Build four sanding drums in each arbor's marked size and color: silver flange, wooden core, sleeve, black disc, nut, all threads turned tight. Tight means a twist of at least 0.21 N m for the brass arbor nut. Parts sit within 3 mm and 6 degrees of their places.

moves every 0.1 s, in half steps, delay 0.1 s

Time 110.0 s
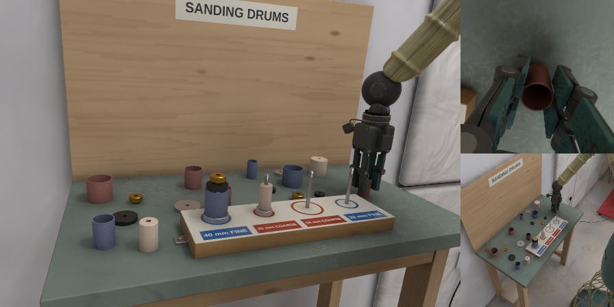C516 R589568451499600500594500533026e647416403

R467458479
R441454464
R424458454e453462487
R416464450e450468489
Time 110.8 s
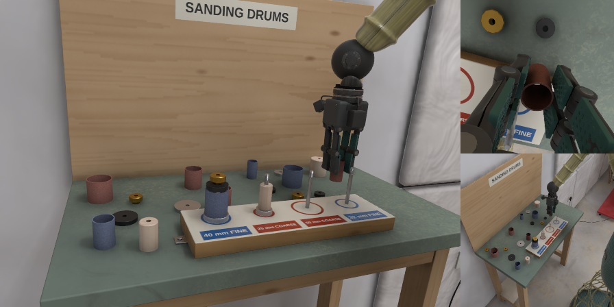C516 R560553433500600501594500533026e627402398

R415468448e443476487
R416470450e442478485
R416470450e442480485
R415470451e444480484
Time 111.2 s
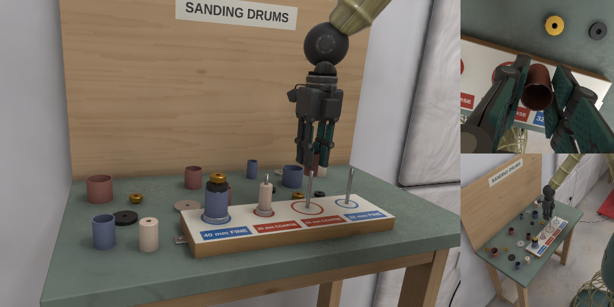C516 R544547423500600501594500533026e617398395

R416470450e444482484
R419472450e445484483
R427474457e452488485
R440478465e462492488
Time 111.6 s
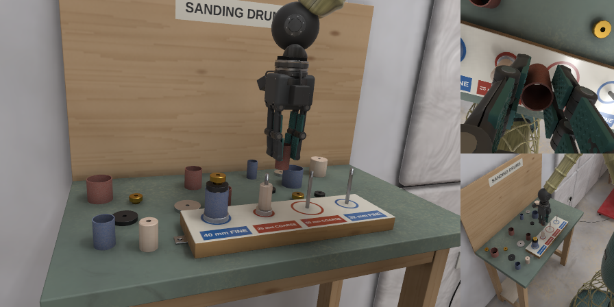C516 R524540411500600501594500533026e600392390

R458484476e476494491
R474490484e486498495
hold
hold
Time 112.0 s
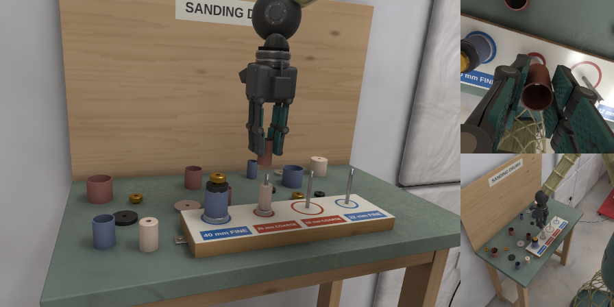C516 R518538408499600500594500533026e596391388

R500500500
hold
R500500497
R503504488
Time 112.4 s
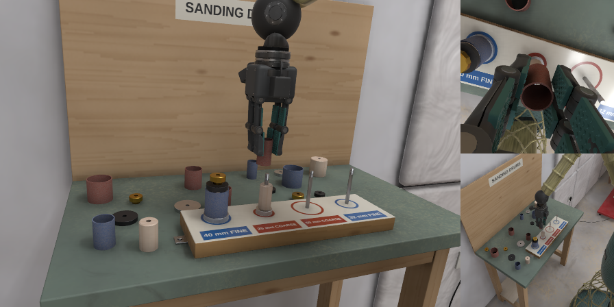C516 R518538408499600500594501533026e597392388

R509510479
R509524479
R504536485
R501536494
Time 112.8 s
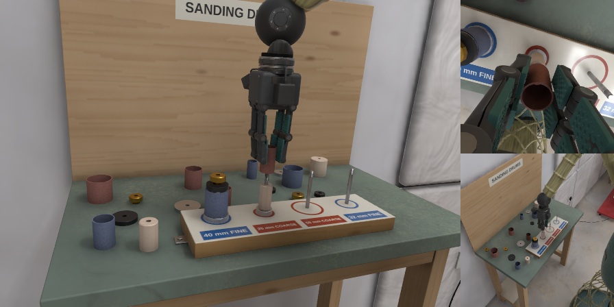C516 R519543404499600500594501533026e592391388

R500526500e483510510
R500516497e489508508
R500516497e488508507
R499528498e476512508
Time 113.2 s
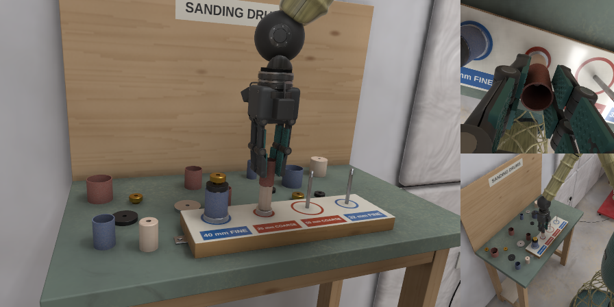C516 R520548403499600500594501533026e589393389

R498542501e467518512
R500546500e461520511
R500544500e463520510
R500532500e470514507
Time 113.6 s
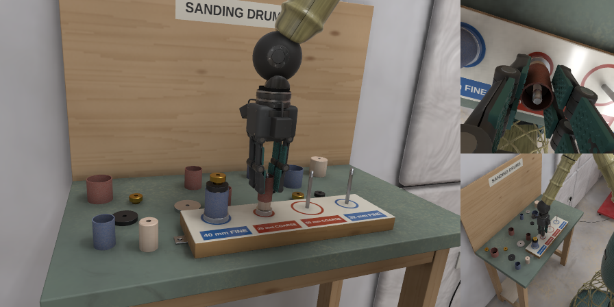C516 R519557404499600500594501533026e581397392

R500520500e482508506
Re492502503
hold
hold
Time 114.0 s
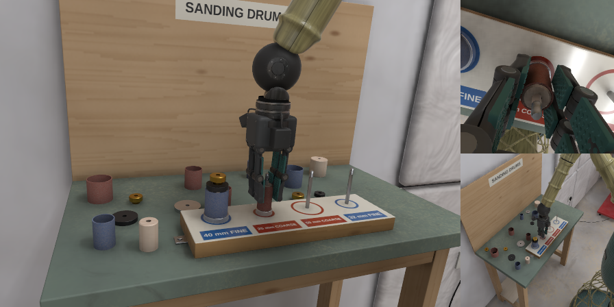C516 R519560404499600500594501533026e579398393

R500500497500500500514
hold
hold
hold
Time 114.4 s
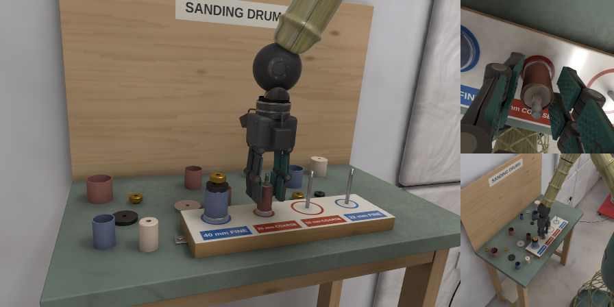C516 R519560403499600500594501533040e579398392

hold
hold
R500486500
R500468500
R504440505e557476486
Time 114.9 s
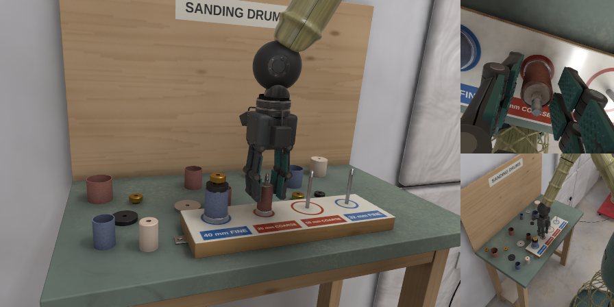C516 R519557404499600500594501533040e581397392

R511422512e581472485
R532434534e591482496
R553458555e591498510
R564488570e584514520
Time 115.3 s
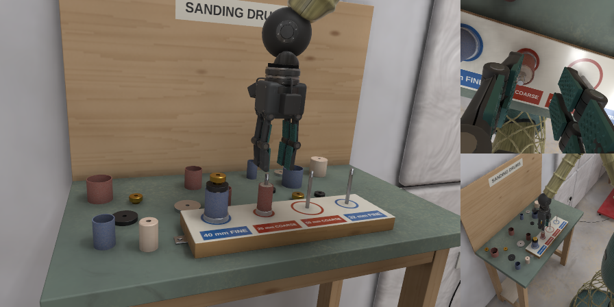C516 R526543410499600500594501533040e600393391

R569508574e570522525
R568516572e562526524
R568516572e559526524
R568516572e558528522
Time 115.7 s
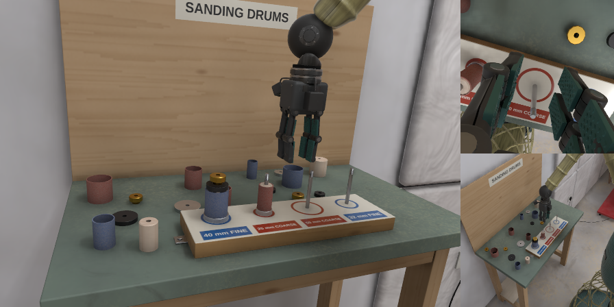C516 R541546426499600500594501533040e616399396

R569518574e555528521
R568522572e551532519
R561528567e543534521
R549538553e527534523
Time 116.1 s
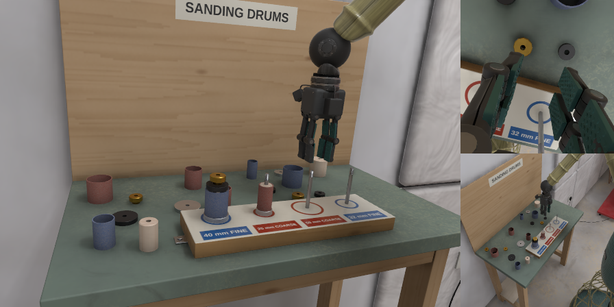C516 R555551442499600500594501533040e628406401

R534542537e507528522
R516536518e493520518
R504524505
R499512498
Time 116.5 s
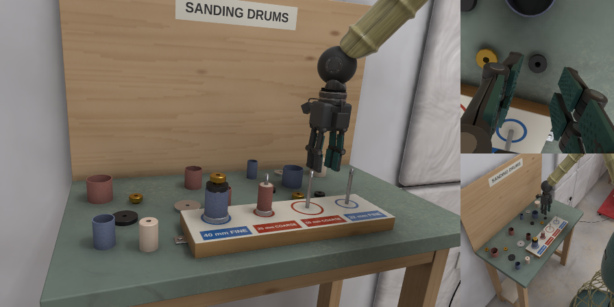C516 R560558448499600500594501533040e629411405

hold
hold
hold
hold
R499510498
